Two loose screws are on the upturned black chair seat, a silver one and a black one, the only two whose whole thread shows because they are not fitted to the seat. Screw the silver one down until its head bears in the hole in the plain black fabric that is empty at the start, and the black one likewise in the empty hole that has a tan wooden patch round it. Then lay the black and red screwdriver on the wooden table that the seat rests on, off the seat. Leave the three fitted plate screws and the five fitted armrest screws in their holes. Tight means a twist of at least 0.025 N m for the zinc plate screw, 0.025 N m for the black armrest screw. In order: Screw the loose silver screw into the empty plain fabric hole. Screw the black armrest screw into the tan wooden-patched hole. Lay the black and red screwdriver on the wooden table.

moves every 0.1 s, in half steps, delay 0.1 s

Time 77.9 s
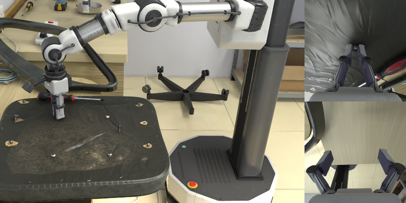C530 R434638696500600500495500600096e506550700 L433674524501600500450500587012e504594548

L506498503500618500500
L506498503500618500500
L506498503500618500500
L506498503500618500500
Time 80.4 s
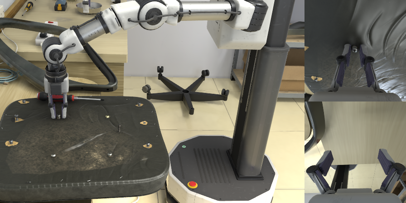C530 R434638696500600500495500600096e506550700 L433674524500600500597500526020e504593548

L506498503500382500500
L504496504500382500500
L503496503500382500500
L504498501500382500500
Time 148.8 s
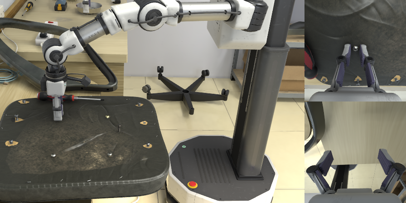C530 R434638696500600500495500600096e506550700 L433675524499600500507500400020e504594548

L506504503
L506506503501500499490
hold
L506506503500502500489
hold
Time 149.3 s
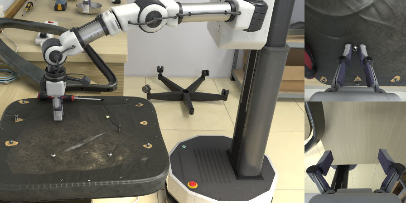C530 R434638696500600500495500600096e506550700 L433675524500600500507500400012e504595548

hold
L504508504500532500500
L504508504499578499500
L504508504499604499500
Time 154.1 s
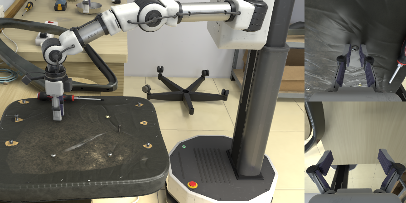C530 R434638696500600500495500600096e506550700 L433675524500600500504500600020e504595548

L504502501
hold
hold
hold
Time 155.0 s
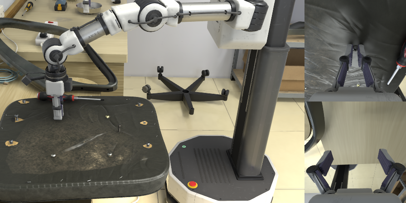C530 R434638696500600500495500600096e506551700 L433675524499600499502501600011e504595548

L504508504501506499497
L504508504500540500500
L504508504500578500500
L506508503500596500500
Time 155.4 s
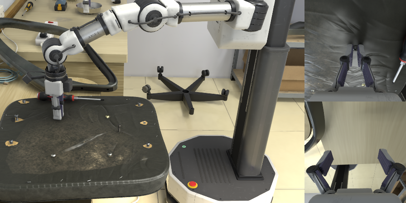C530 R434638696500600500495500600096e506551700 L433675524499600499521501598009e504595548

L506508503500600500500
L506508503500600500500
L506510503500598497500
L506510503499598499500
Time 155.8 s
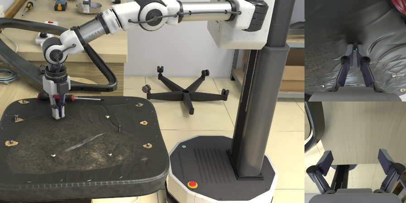C530 R434638696500600500495500600096e506551700 L433675524499600500580501560006e504594548

L506510503500600500500
L504508501500600500503
L503500500500500500500
hold
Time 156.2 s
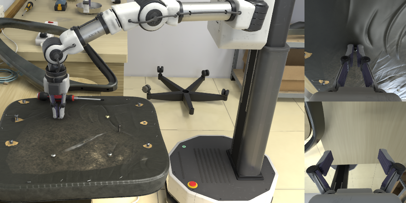C530 R434638696500600500495500600096e506551700 L433675524499600500600501500008e504594548

L504500501
hold
hold
L504500501500494500512
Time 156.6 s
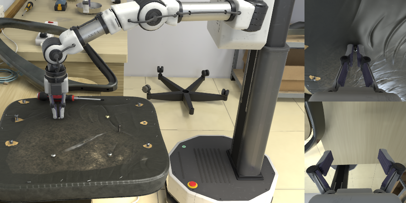C530 R434638696500600500495500600096e506551700 L433675524499600500598501519008e504594548

L504500501500456500500
L506500500500414500500
L506498500500396500500
L507498501499392501500
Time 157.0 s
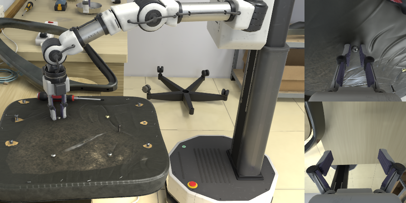C530 R433638696500600500495500600096e506550700 L433675524500600500581500558020e504594548

L507498501499392501500
L506498503500390500500
L506498503500390500500
L503498503500398500500
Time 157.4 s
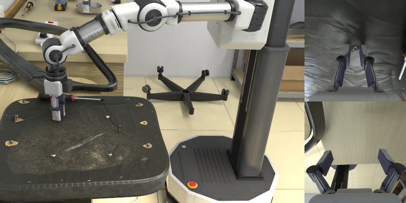C530 R434638696500600500495500600096e506550700 L433675524500600499513501599020e504594548

L503500503500438500500
L506502503500476500500
hold
hold
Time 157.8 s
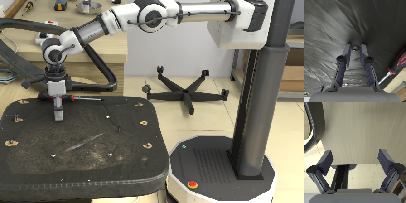C530 R434638696500600500495500600096e506550700 L433675524501600499475501597020e504595549

hold
L504504501
L504506501500502500489
hold
hold
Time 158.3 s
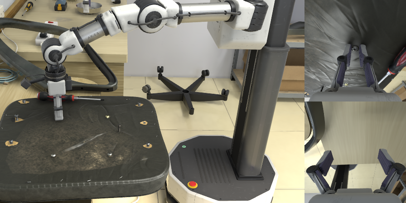C530 R434638696500600500495500600096e506551700 L433675524500600499475501597012e504596549

hold
L506506503500508500500
L506508503500546500500
L506508503500586500500
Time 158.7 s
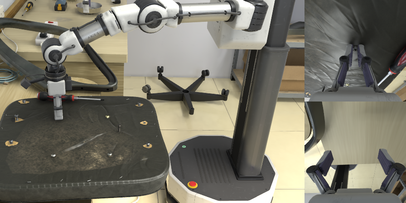C530 R434638696500600500495500600096e506551700 L433675524500600499481501598011e504596548

L506508503501604499500
L507508501500610497500
L507508501500610497500
L507508501501610499500
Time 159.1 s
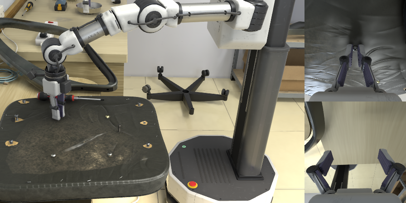C530 R434638696500600500495500600096e506551700 L433675524500600499554500584011e504596548

L506508500501610499500
L506508500500608500500
L506508500500608500500
L506508500499610499500
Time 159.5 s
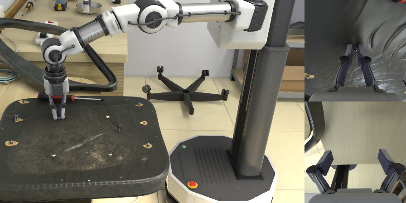C530 R434638696500600500495500600096e506551700 L433675524500600500598500520011e504596548

L506508500499610499500
L504508501501610499500
L504508501501610499500
L506508503500602500500
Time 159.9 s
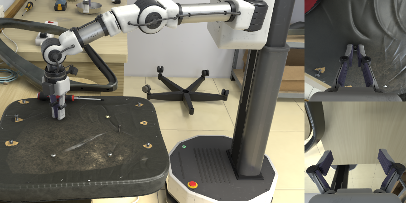C530 R434638696500600500495500600096e506551700 L433675524501600500583499444010e504596549

L506508503500564500500
L506508503500524500500
hold
hold
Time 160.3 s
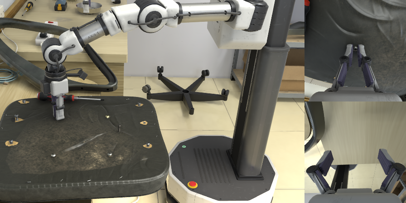C530 R434638696500600500495500600096e506551700 L433675524500600499556499417011e504596549

L504498501500500500500
hold
hold
hold
L506498503500500500500
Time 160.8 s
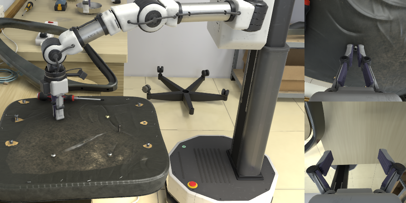C530 R434638696500600500495500600096e506551700 L433675524500600499556499417010e504595549

hold
hold
hold
L504498501500500500511
hold
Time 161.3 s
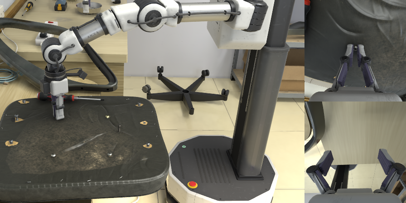C530 R434638696500600500495500600096e506550700 L433675524501600499556499417009e504595549

hold
hold
hold
L506496503500474500500
L506498503500426500500
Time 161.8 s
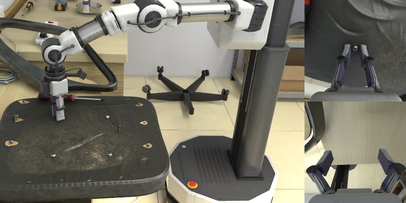C530 R434638696500600500495500600096e506550700 L433675524501600499556499417020e504595549

L506500503500394500500
L507500504500386500500
L507500504500416500500
L507502501500462500500
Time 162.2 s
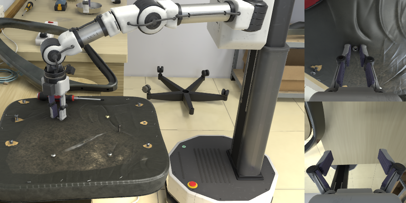C530 R434638696500600500495500600096e506550700 L433675524501600500596499472020e504596548

hold
hold
L506502500
L506506500
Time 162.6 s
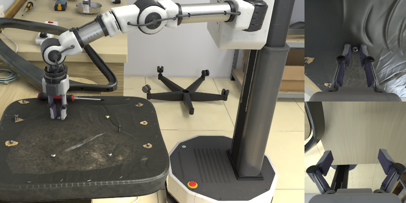C530 R434638696500600500495500600096e506550700 L433675524501600500599499488020e504597548

L507508501500500500489
L508510500
hold
hold
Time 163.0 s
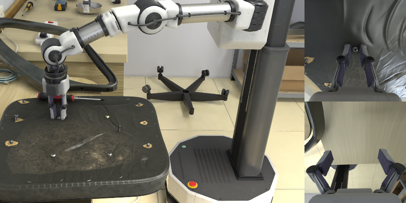C530 R434638696500600500495500600096e506551700 L433675524500600501599500489020e504597548

L506512500
hold
L508514500499502499500
L506514500499522499500
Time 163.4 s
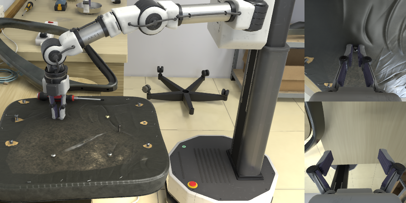C530 R434638696500600500495500600096e506551700 L433675524501600500599499489012e504598548

L506514500501552499500
L506514500501572499497
L506514500500578500500
L506514500500580500500
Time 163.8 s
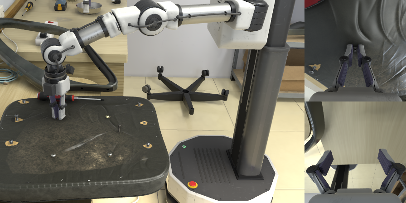C530 R434638697500600500495500600096e506551700 L433675524501600500591499459010e504598548

L504514501500578500500
L506514503501558499500
L506514503501530499500
hold
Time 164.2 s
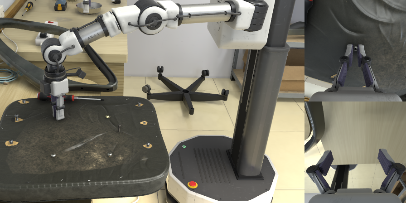C530 R434638696500600500495500600096e506551700 L433675524501600500559499420010e504598548

hold
L506508503500502500512
L506504503
L507498501
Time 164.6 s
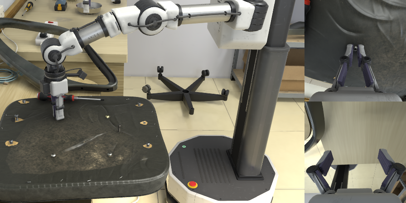C530 R434638696500600500495500600096e506551700 L433675524501600500556499417011e504597549

L507490501
hold
hold
hold
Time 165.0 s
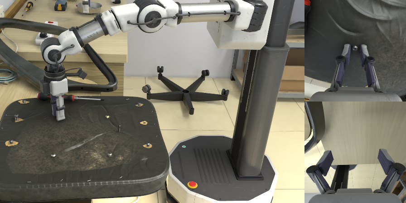C530 R433638696500600500495500600096e506550700 L433675524501600500556499417022e504595548

hold
hold
hold
L506488503
L506476503500496500500
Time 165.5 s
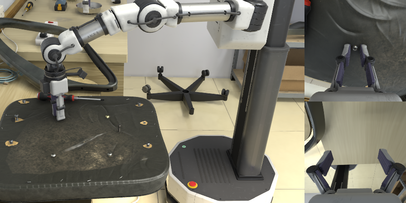C530 R433638696500600500495500600096e506550700 L433675524501600500556499417022e504595548

L511460500500482500500
L518448495499466499500
L527440489496442499500
L535442486494422497500
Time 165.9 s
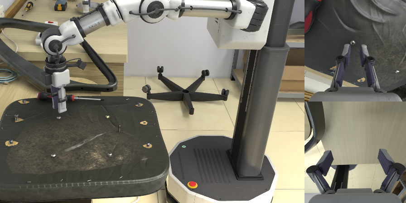C530 R434638696500600500495500600096e506550700 L435666522501600499570499429022e505587547

L541450486494412497500
L545462485494406497500
L546478483494406497500
L548488485496404499503
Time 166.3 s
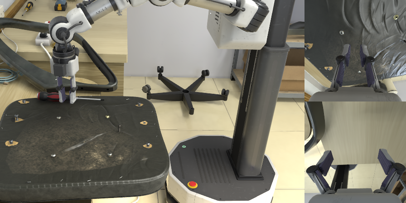C530 R434638696500600500495500600096e506550700 L443656519504600497599496488022e510572544

L549496486494406500500
L551502485494406500500
L549504486494406500500
L551504487493406502500
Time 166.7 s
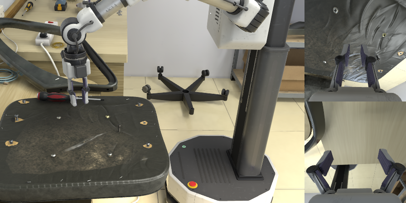C530 R434638696500600500495500600096e506551700 L453657515505600497583497555025e516564539

L549502489494406503500
L549500489496408504500
L549498489496408504500
L551498490497408503500
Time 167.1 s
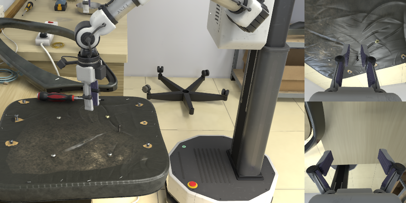C530 R434638696500600500495500600096e506551700 L463658512505600497528502596025e523559532

L549500492497410503500
L548504490499410504500
L548508490499410504500
L548514490499412504500
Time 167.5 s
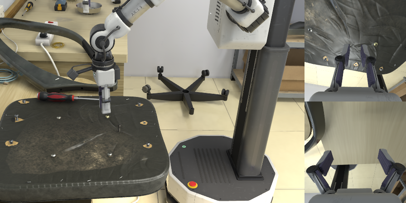C530 R434638696500600500495500600096e506551700 L473658509503600498462503592025e532555524

L545518493500416503500
L539520493502424504500
L531516496503444503500
L520510500501462501500
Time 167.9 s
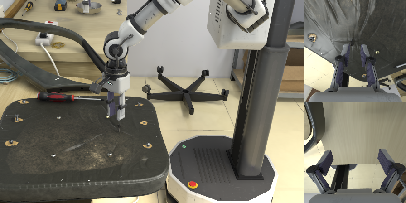C530 R434638696500600500495500600096e506551700 L482663507500600500417500555025e540556516

L510504501500482500500
hold
hold
hold
hold
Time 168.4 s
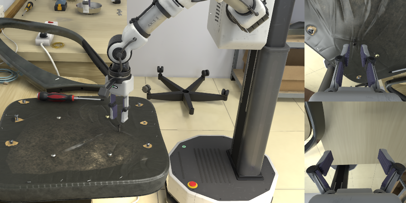C530 R434638696500600500495500600096e506551700 L484664507500600500411500545025e542557514

hold
L501498501
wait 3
L501504501
L504510501
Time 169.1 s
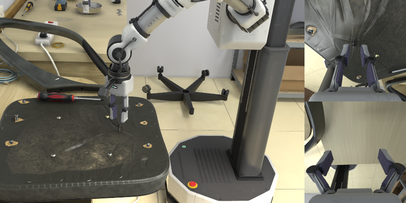C530 R434638696500600500495500600096e506551700 L483664507500600500411500545025e542557514

L504516501499500501500
L504520501
L504520501
L503516500
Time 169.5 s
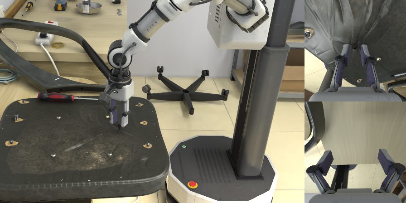C530 R434638696500600500495500600096e506551700 L484669507500600500411500545025e541559514

L501510501
hold
hold
L503498503500500500483
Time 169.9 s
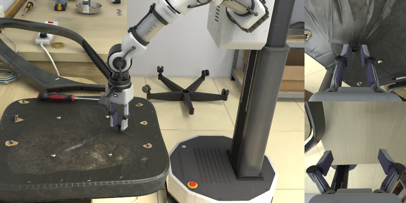C530 R434638696500600500495500600096e506551700 L484671507500600500411500545025e539560514

hold
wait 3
L504498501500500500496
hold
hold
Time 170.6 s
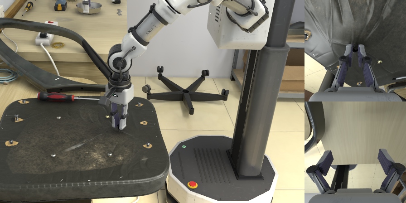C530 R434638696500600500495500600096e506551700 L484671507500600500411500545012e539560514

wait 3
L504484504499496501500
L506470508499488501500
L515456517500474500500
L526450525500460500500
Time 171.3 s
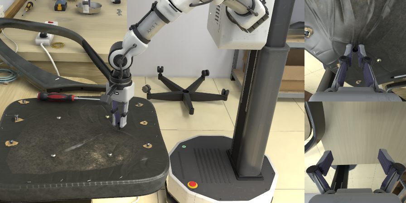C530 R433638696500600500495500600096e506551700 L484668507499600500409499542012e541559513

L537462530499446499500
L543482533499434499500
L546496536500430500500
L548504537500430500500
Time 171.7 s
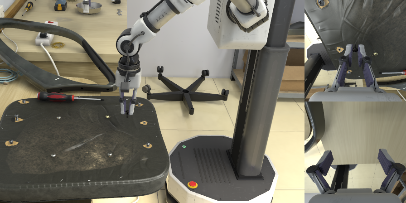C530 R434638696500600500495500600096e506551700 L491661513500600498400500504012e550553511

L549516536501434499500
L546528530503442500500
L534532522503456500500
L523528514501472499500
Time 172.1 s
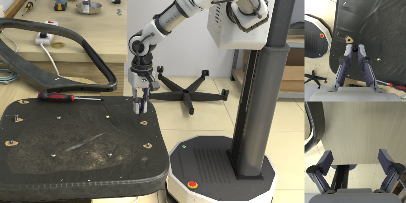C530 R434638696500600500495500600096e506551700 L501665520500600499410500457012e556555506

L514516508501486499500
hold
hold
hold
